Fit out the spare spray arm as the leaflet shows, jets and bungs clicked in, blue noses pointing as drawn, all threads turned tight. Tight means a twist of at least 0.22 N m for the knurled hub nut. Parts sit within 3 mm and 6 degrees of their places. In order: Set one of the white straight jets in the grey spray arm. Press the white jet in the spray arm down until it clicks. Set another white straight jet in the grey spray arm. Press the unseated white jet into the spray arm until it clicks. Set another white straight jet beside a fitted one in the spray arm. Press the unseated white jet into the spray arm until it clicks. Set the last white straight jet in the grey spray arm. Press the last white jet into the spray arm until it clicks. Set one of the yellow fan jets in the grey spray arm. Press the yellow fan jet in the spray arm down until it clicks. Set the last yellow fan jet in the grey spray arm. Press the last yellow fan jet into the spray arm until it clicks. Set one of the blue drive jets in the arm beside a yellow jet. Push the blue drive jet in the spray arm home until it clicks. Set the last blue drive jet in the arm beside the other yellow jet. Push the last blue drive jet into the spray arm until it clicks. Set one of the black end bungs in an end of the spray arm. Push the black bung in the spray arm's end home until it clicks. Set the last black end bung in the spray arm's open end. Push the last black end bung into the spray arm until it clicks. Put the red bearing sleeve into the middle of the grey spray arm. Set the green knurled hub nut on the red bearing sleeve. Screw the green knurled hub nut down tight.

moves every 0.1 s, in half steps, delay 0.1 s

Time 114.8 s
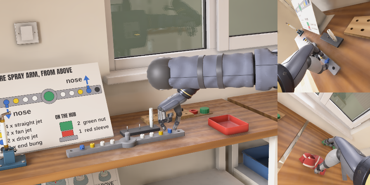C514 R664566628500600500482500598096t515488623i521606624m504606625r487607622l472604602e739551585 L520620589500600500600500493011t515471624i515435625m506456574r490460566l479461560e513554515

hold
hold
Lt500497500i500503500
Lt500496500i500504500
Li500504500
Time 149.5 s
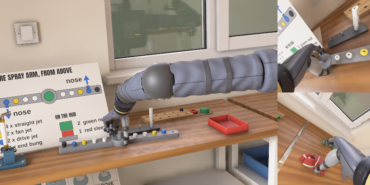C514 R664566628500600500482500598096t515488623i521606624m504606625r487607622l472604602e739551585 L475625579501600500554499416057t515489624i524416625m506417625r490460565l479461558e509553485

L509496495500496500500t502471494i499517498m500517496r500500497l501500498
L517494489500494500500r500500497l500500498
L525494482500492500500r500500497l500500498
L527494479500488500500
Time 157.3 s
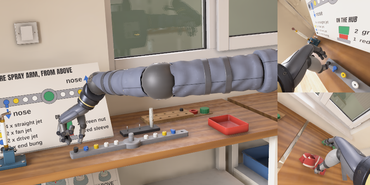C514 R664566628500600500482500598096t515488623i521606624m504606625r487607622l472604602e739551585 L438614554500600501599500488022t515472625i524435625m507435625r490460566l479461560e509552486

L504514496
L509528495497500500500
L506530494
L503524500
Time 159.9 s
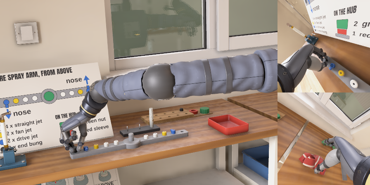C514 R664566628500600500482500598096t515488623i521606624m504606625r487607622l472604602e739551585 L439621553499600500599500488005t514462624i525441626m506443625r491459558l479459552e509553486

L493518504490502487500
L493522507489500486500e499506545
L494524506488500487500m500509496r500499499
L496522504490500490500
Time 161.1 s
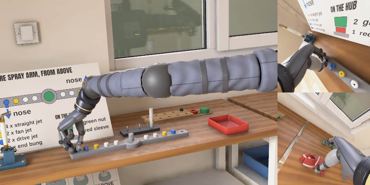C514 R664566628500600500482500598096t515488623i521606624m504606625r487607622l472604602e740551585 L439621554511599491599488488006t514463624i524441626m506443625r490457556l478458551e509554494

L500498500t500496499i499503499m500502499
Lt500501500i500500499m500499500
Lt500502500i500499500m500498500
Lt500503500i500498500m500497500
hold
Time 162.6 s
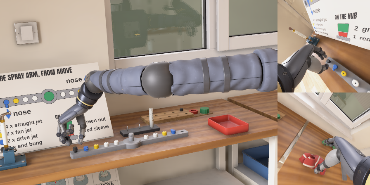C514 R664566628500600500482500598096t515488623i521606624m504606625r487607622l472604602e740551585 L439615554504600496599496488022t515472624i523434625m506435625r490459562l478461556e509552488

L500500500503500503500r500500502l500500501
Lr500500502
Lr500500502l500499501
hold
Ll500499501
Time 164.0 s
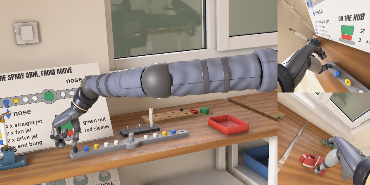C514 R664566628500600500482500598096t515488623i521606624m504606625r487607622l472604602e740551585 L433617554500600500599500487022t515472624i523434625m506435625r490459566l479461559e509553490

L503514500
L501516501
hold
Lt500503501
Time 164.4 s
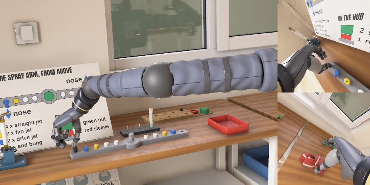C514 R664566628500600500482500598096t515488623i521606624m504606625r487607622l472604602e740551585 L434617554500600500599500488020t515470624i523434625m506435625r490459566l479461559e509554490

Lt500504501
hold
hold
L499520499t500505502
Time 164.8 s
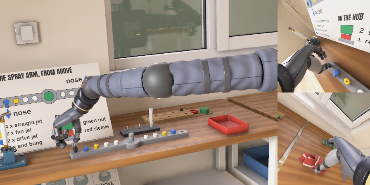C514 R664566628500600500482500598096t515488623i521606624m504606625r487607622l472604602e740551585 L434617554500600500599500488020t515470624i523434625m506435625r490459566l479461559e509554491

L499524499
L499526499
L497528500t499504501
L496530501
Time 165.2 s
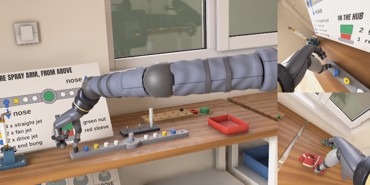C514 R665566628500600500482500598096t515488623i521606624m504606625r487607622l472604602e740551585 L434617554500600501599500488022t515472625i523434625m506435625r490459566l479461559e509554491

hold
Lt500503501
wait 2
L494530500t501503501
L493532501
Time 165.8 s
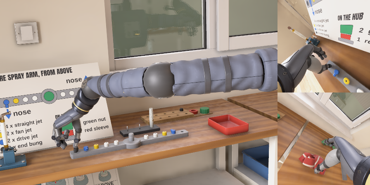C514 R665566628500600500482500598096t515488623i521606624m504606625r487607622l472604602e740551585 L434618554501600501599499488023t514472624i523434625m506435625r490459566l479461559e509554491

L492536500
L490536501t501502501
Lt501501501
hold
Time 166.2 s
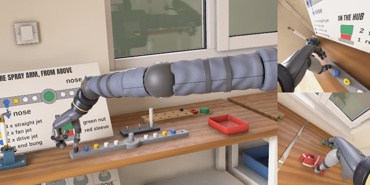C514 R665566628500600500482500598096t515488623i521606624m504606625r487607622l472604602e740551585 L433618554501600501599499488025t514475625i523434625m506435625r490459566l479461559e509554492

L494538500t502499500
Lt502498500
Lt502497500
hold
L490538501t502497500
Lt502496500
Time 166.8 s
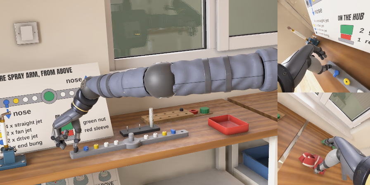C514 R665566628500600500482500598096t515488623i521606624m504606625r487607622l472604602e740551585 L433618554501600501599499487025t514474625i523434625m506435625r490459566l479461559e509554492

L490538501t503495500
L487540501
Lt503494500
Lt503492500
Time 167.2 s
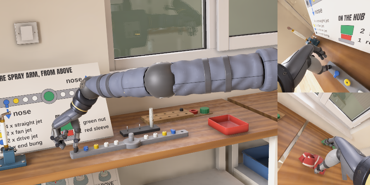C514 R665566627499600500482500598096t515488623i521606624m504606625r487607622l472604602e740551585 L433618554502600501599498487026t514476625i523434625m506435625r490459566l479461559e509554493

Lt503491499
Lt503490499
Lt503489499
hold
L487542501t504488498
Lt504488498
L486542502t504487497
Lt504486497
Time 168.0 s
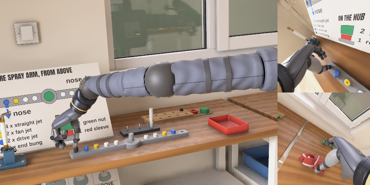C514 R665566627499600500482500598096t515488623i521606624m504606625r487607622l472604602e740551585 L433618554502600501599498487026t514476625i523434625m506435625r490459566l479461559e509555494

L487542501t504485497
Lt505483497
hold
Lt505482496
L484542501t505481496
Lt505481496
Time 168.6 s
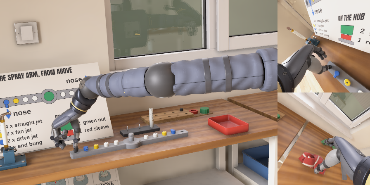C514 R665566627499600500482500598096t515488623i521606624m504606625r487607622l472604602e740551585 L433618554502600501599498487025t514475625i523434625m506435625r490459566l479461559e509555494

L486542500t505483496
L486542500t504487497
Lt503492499
Lt501499501
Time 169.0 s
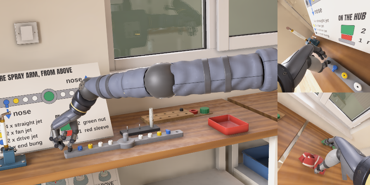C514 R665566628499600500482500598096t515488623i521606624m504606625r487607622l472604602e740551585 L432619554501600501599499487009t518459620i523434625m506435625r490459566l479461559e510555494

Lt500504503
Lt499507504
L490532498t498510504
L487510501t498513504
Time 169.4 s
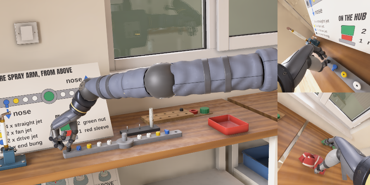C514 R665566628499600500482500598096t515488623i521606624m504606625r487607622l472604602e740551585 L431618554500600501599500487008t518458621i523434625m506435625r490459566l479461559e509555494

L484486501t497515504
L489482503t497515504
L500484500t498509502
L504490499t499501500
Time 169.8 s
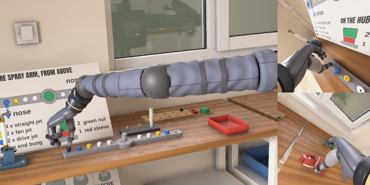C514 R663566628500600500482500598096t515488623i521606624m504606625r487607622l472604602e739551585 L429616555501600500599499487024t516474625i523434625m506435625r490459566l479461559e509555494

Lt500498499
Lt500497499
hold
hold
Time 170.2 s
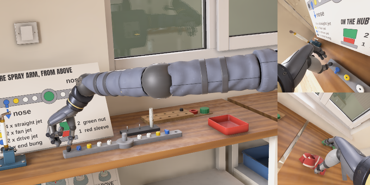C514 R663566628500600500482500598096t515488623i521606624m504606625r487607622l472604602e740551585 L429615555500600500599500487023t515472625i523434625m506435625r490459566l479461559e509554494

hold
L500498500
L500496500
L506494503
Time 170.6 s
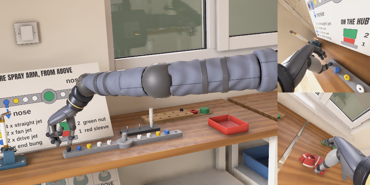C514 R664566628500600500482500598096t515488623i521606624m504606625r487607622l472604602e740551585 L429615555500600500599500487023t515472625i523434625m506435625r490459566l479461559e509554494

L513492505
L514494506
L514498506
hold
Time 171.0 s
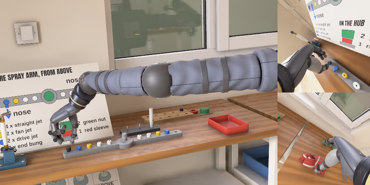C514 R664566628500600500482500598096t515488623i521606624m504606625r487607622l472604602e740551585 L432614556500600500599500488023t515472625i523434625m506435625r490459566l479461559e509554493

hold
hold
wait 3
L501502501
hold
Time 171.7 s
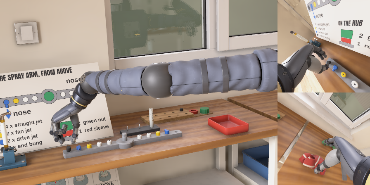C514 R664566628500600500482500598096t515488623i521606624m504606625r487607622l472604602e740551585 L432614556500600500599500487023t515472625i523434625m506435625r490459566l479461559e509554492

L500500500
hold
L500502500
L503514500
L506526497503500500500
L503528497
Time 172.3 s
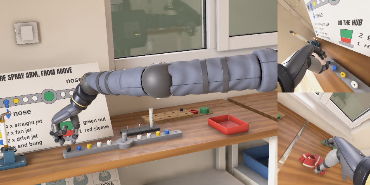C514 R664566628500600500482500598096t515488623i521606624m504606625r487607622l472604602e740551585 L432615556500600500599500488023t515472625i523434625m506435625r490459566l479461559e509554493

L500524497500500500500
L500514500
L501504501
hold
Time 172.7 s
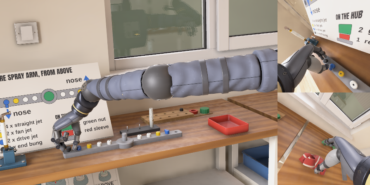C514 R664566628500600500482500598096t515488623i521606624m504606625r487607622l472604602e740551585 L433620556500600500599500487023t515472625i523434625m506435625r490459566l479461559e509555493

Lt500495499i500503500m500504500
Lt500494499
Lt500495500i500503500m500504500
Lt500497500i500504500m500504500
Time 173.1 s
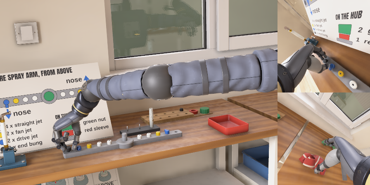C514 R664566628500600500482500598096t515488623i521606624m504606625r487607622l472604602e740551585 L433620556500600500599500487016t515468624i523436625m506438625r490459566l479461559e509555493

Lt500502500m500504500
Li500504500m500502500
Li500504500m500499500
Li500504500
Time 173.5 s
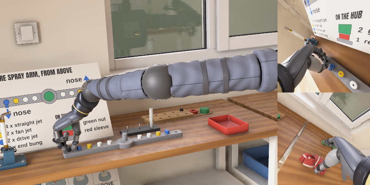C514 R664566628500600500482500598096t515488623i521606624m504606625r487607622l472604602e740551585 L433620556500600500599500487013t515469624i524441625m506441625r490459566l479461559e509555493

Li500504500
Lt500499500i500499500m500501500
Lt501492498i499502499m500504498r500500499l500500499
Lt501488497i499504498m500506498r500500497l501500497
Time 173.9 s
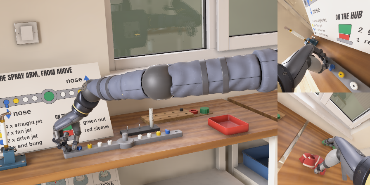C514 R664566628500600500482500598096t515488623i521606624m504606625r487607622l472604602e740551585 L433620556500600500599500487013t515470624i524443625m506440625r490459566l479461559e509555493

hold
L500502500t501489497i499506498m499505498r500500497l501499497
L500506500t501487496i499507498m499506497r500500497
L499508499t501485495i499507497m499507497l500500498
